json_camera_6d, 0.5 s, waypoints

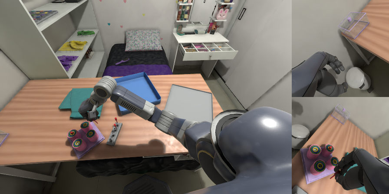R -266 107 576, -1 67 74, -100 -5 4, 0, tips 15 40 123, 25 56 126, 6 48 124, -10 41 57, -22 41 52. L -580 343 361, 0 66 75, 98 14 -13, 29, tips 14 -25 124, 24 -69 125, 6 -69 125, -10 -40 66, -21 -39 60. Base. Head -26 49. Camera 665, 0 -66 -75
{"right": {"position": [-0.266, 0.107, 0.576], "rotation": [-0.062, 0.742, -0.668, -0.998, -0.051, 0.037], "gripper": 0.000, "thumb": [0.015, 0.040, 0.123], "index": [0.025, 0.056, 0.126], "middle": [0.006, 0.048, 0.124], "ring": [-0.010, 0.041, 0.057], "little": [-0.022, 0.041, 0.052]}, "left": {"position": [-0.580, 0.343, 0.361], "rotation": [0.191, -0.738, 0.647, 0.982, 0.144, -0.126], "gripper": 0.029, "thumb": [0.014, -0.025, 0.124], "index": [0.024, -0.069, 0.125], "middle": [0.006, -0.069, 0.125], "ring": [-0.010, -0.040, 0.066], "little": [-0.021, -0.039, 0.060]}, "base": [0.000, 0.000, 0.000], "head": [-0.458, 0.849]}

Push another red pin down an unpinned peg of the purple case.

{"right": {"position": [-0.344, 0.110, 0.598], "rotation": [-0.067, 0.719, -0.692, -0.995, -0.097, -0.004], "gripper": 0.000, "thumb": [0.017, 0.047, 0.121], "index": [0.022, 0.046, 0.122], "middle": [0.006, 0.049, 0.125], "ring": [-0.011, 0.043, 0.056], "little": [-0.022, 0.042, 0.051]}, "left": {"position": [-0.581, 0.343, 0.362], "rotation": [0.191, -0.738, 0.647, 0.981, 0.144, -0.126], "gripper": 0.029, "thumb": [0.014, -0.025, 0.124], "index": [0.024, -0.069, 0.125], "middle": [0.006, -0.069, 0.125], "ring": [-0.010, -0.040, 0.066], "little": [-0.021, -0.039, 0.060]}, "base": [0.000, 0.000, 0.000], "head": [-0.458, 0.849]}
